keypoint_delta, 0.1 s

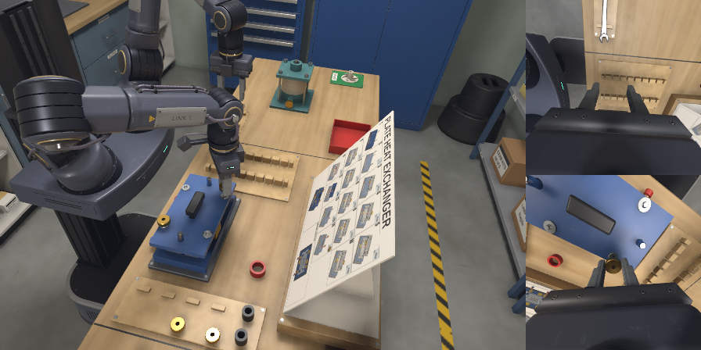R -69 634 651, -1 100 0, -33 0 94, 29. L -69 553 954, 0 100 0, 97 0 -24, 50. Base. Camera 756, 3 67 74, 100 -4 0

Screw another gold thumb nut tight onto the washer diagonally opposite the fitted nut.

R500505500491499527509499473 L500500500 B500500500
